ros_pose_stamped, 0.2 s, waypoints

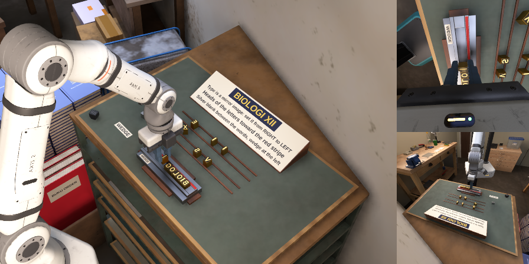R 463 -125 82, 1 0 -100, 91 -41 1, 19. Camera -234 -567 1092, 60 29 -75, 44 -90 0
pose: {position: {x: 0.4632, y: -0.1246, z: 0.0820}, orientation: {x: 0.840, y: 0.543, z: 0.004, w: 0.002}}
gripper: {position: 0.0189}

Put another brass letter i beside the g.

pose: {position: {x: 0.4626, y: -0.1265, z: 0.0611}, orientation: {x: 0.840, y: 0.543, z: 0.000, w: 0.001}}
gripper: {position: 0.0001}
